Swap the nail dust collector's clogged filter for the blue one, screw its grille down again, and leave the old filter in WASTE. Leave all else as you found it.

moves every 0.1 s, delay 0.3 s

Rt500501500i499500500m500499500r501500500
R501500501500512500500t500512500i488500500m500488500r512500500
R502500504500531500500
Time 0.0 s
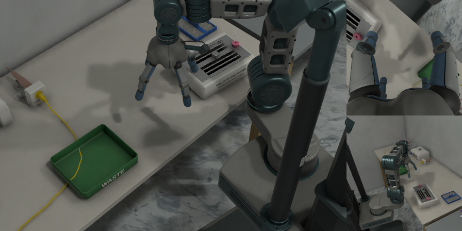C549 R500785532500600500418500442161t500407658i593500658m500593658r407500658e572721536

R503500507500543500500t500511499i489500499m500489499r511500499
R504500509500546500500t500510499i490500499m500490499r510500499
R506500511500546500500t500511500i489500500m500489500r511500500
R508500512500546500500t500513500i488500500m500488500r512500500
R508499513500546500500t500513500i488500500m500488500r512500500
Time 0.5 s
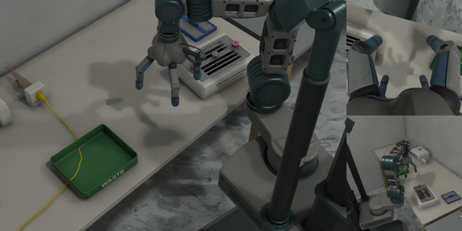C549 R502785534500600500400500495139t500422657i579500657m500579657r421500657e574721535

R507500513500546500500t500512500i488500500m500488500r512500500
R506500512500546500500t500512500i488500500m500488500r512500500
R505500510500546500500t500512500i488500500m500488500r512500500
R505500508500546500500t500512500i488500500m500488500r512500500
R504500507500546500500t500512500i488500500m500488500r512500500
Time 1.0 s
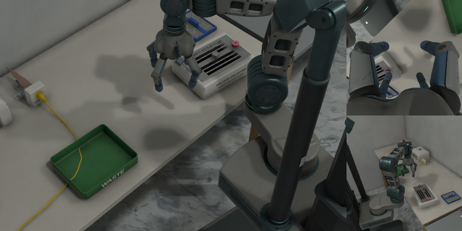C549 R505785541500600500432500573102t500441657i562500658m500562658r438500658e577721534

R503500506500546500500t500512500i488500500m500488500r512500500e501500499
R502500504500546500500t500512500i488500500m500488500r512500500
R502500503500534500500t500512500i488500500m500488500r512500500
R501500501500516500500t500511500i487500500m500487500r513500500
Rt500505500i488500500m500488500r512500500
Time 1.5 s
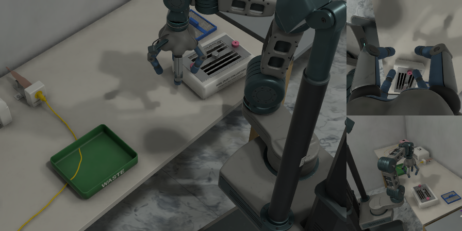C549 R507785545500600500513500599066t500460657i545500658m500545658r455500658e578721532

Rt500503500i494500500m500494500r506500500
Ri498500499m500498499r502500499
R500500501500501500500t500509497i489500496m500489496r511500496
R502502506500507500500t500504498i492500497m500492497r508500497
R505504515500518500500t500508497i486500495m500486495r514500495e503499506
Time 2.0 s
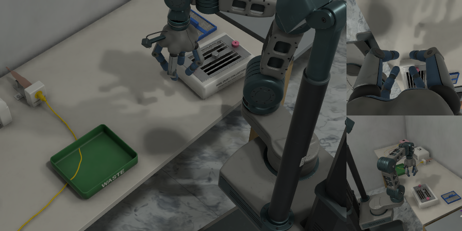C549 R508785545500600500527500596043t500470658i531500658m500531658r469500658e579721532

R509507524500530500500t500495502i505500502m500505502r495500502e506498510
R513510530500538500500t500495502i507500503m500507503r493500503e508499511
R516512532500543500500e510499511
R518512533500544500500e511499510
R519511530500540500500e511499508
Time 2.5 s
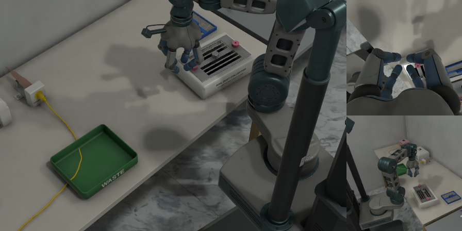C549 R511788554500600500563500578034t500472657i526500656m500526656r474500656e581721535

R516509523501533500500e510500506
R512506515501524500500e508500504
R506503507500512500500
R502501502500504500500
hold
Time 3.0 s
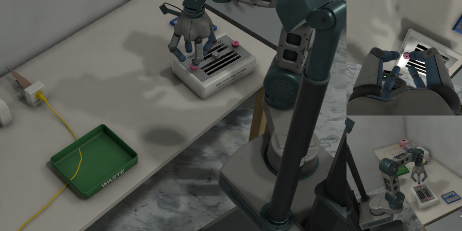C549 R520793568500600500598500521040t500471657i529500657m500529657r471500657e585721539

hold
R501509499
R501517498t500504500i495500500m500495500r505500500
R501519499
R500518499t500504500
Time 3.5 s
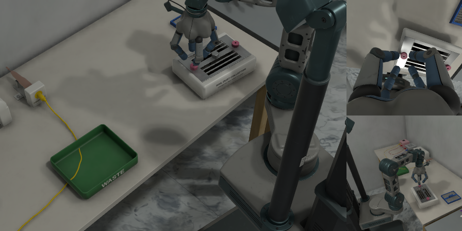C549 R521795569500600500598500518040t500471657i529500657m500529657r471500657e586721539

R500515500t500504500i495500500m500495500r505500500
R500510500t500504500i495500500m500495500r505500500
R501505500t500504500i495500500m500495500r505500500
Rt500504500i495500500m500495500r505500500
R500500500t500504500i501500500m500495500r505500500
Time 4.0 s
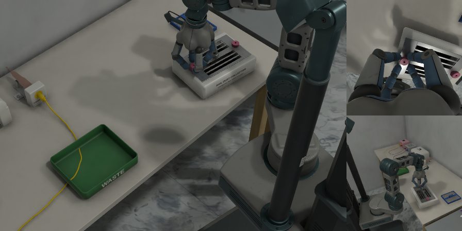C549 R521804568500600500598500518027t500477657i522500657m500522657r478500657e584721540

Rt500499500i501500500m500498500r500500499
Rt500506497i490500495m500491495r509500495
Rt500512494i480500490m500482490r518500490
Rt500515492i477500488m500479487r522500488
Rt500511494i483500491m500484491r517500491
Rt500512495i482500491m500483491r517500491
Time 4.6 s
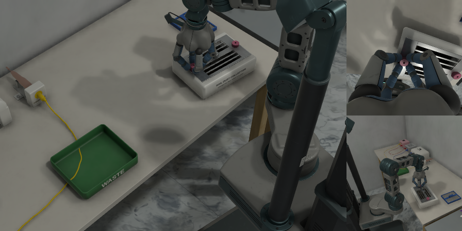C549 R521804568500600500598500518019t500480657i520500657m500518657r482500657e584721540

Rt500513493i479500489m500480489r520500489
R500500500500496500500t500513494
R500500500500477500500
R500499500500456500500t500514493i478500488m500479488r521500488
R500499500500447500500i477500487m500478487r522500487
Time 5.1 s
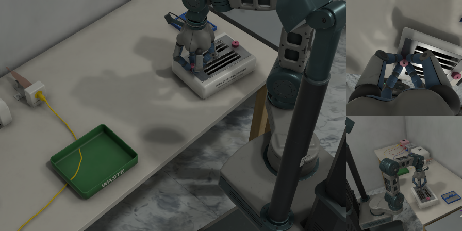C549 R521804568500600500598500520018t500480656i519500657m500517657r482500656e584721540

R500500499500445500500t500515492i476500486m500477486r523500486
R500500499499445500500
R500499499499445500500r523500487
R500499499500444500500
R500500499500444500500
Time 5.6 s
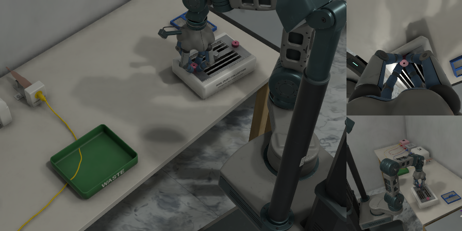C549 R521804569500600500542500591018t500481656i519500657m500518657r482500656e585721541

R500500499500445500500
R501499499500445500500
R501499499500445499500
R501500499500445499500
R501500499500445500500
